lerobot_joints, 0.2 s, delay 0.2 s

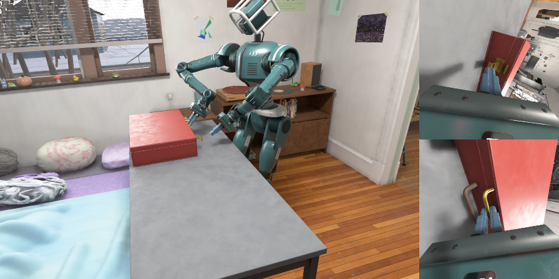R joints 75 44 -119 129 -161 88 32, 394 -202 100, 61 -22 -76, 72 -26 65, 8. L joints 71 16 -129 120 -8 -85 28, 375 2 89, 79 -28 -54, 52 -15 84, 0. Torso joints 454. Base. Camera 1198 1139 666, -53 -75 -40, -80 59 -5
{"right_j1.pos": 75.4, "right_j2.pos": 43.9, "right_j3.pos": -119.2, "right_j4.pos": 129.1, "right_j5.pos": -161.0, "right_j6.pos": 88.4, "right_j7.pos": 32.4, "right_grip.pos": 7, "left_j1.pos": 70.6, "left_j2.pos": 16.1, "left_j3.pos": -128.6, "left_j4.pos": 120.1, "left_j5.pos": -7.6, "left_j6.pos": -85.2, "left_j7.pos": 27.8, "left_grip.pos": 0, "t1.pos": 454.4, "forward.pos": 0.0, "left.pos": 0.0, "turn_left.pos": 0.0}

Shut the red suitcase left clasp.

{"right_j1.pos": 75.0, "right_j2.pos": 44.1, "right_j3.pos": -119.4, "right_j4.pos": 128.8, "right_j5.pos": -161.1, "right_j6.pos": 88.0, "right_j7.pos": 32.7, "right_grip.pos": 5, "left_j1.pos": 65.3, "left_j2.pos": 13.2, "left_j3.pos": -127.8, "left_j4.pos": 110.0, "left_j5.pos": -12.7, "left_j6.pos": -80.9, "left_j7.pos": 27.0, "left_grip.pos": 0, "t1.pos": 455.7, "forward.pos": 0.0, "left.pos": 0.0, "turn_left.pos": 0.0}
